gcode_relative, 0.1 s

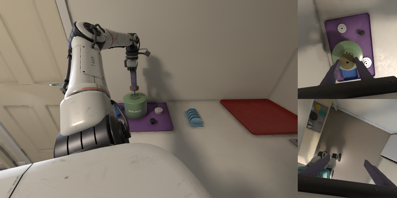R 372 -334 401, 0 0 -100, 0 -100 0, 128. L 205 766 208, 0 0 -100, -27 -96 0, 55. Base. Head 73 30. Camera 96 87 514, 25 83 -50, 96 -28 0

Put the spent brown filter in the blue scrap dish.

T2 G91 G1 X-6.2 Y1.9 Z0.1 A0.0 B0.0 C0.0 S46.1
